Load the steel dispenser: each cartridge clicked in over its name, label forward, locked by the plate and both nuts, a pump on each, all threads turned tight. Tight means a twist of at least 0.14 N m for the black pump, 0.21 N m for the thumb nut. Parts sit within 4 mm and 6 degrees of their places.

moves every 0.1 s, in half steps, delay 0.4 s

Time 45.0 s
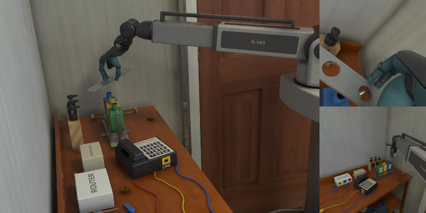C521 R440609621500600501407500537039t515518622i524572623m506572623r492529565l483531557e491560607

R503540452498448500500
R500542472498468500500
R499536492498488498500
R498522498498496498500
hold
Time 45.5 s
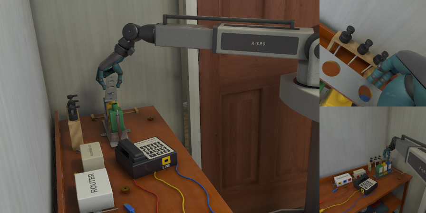C521 R442614604500600502401500483039t515518622i524572623m506572623r492529565l483531557e494563605

hold
R500500500
hold
hold
hold
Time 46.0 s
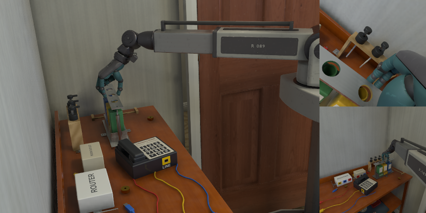C521 R442620601500600501404500473039t515518622i524572623m506572623r492529565l483531557e492569605

R498500500
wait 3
R498502500
R498506500498500500500
R498508498496498499500
R498508498496498499500t501520495m501490497r500500498
R498508500
R498510500
R500510500
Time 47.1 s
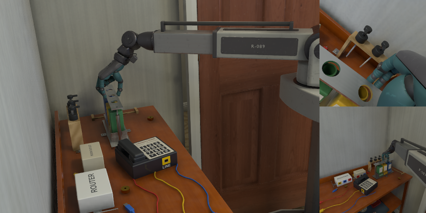C521 R442621602500600500404500473039t515518622i524572623m506572623r492529565l483531557e492570606

R500510498
R498500500
R498498500
hold
hold
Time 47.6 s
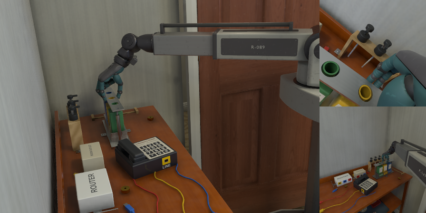C521 R442623601500600498404500472039t515519622i524572623m507572623r492529564l483531557e491572607

hold
hold
R500496498
R500492498
hold
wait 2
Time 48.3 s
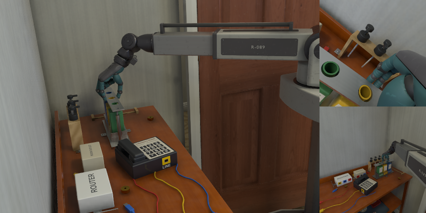C521 R442623601501600498404500472039t515518622i524572623m507572623r492529564l483531557e491572607

R500498500498502498500
R498498502496504497500t503520495i498491499
R498500502496502497500
R500506500
R500510500
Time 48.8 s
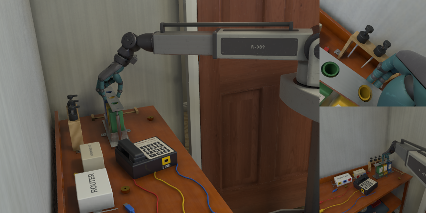C521 R442622601501600498404500473039t515518622i524572623m507572622r492529564l483531557e491572607

R500510500
R498510498
R498510498500502500500
R500510500
R500510500
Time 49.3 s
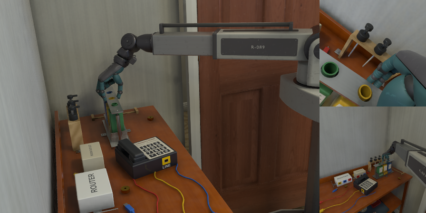C521 R442624602502600496404501474039t515519622i523573623m507572622r492529564l483531557e491572608

R500510500
R498510498
R498508498
R500498500
R500498500t502520495i500491498m499491498
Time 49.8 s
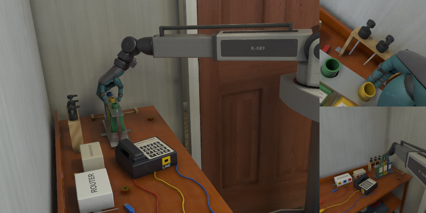C521 R442627602502600496403501474039t515519622i523572623m507572623r492529564l483531557e491575607

hold
hold
hold
hold
R498502500
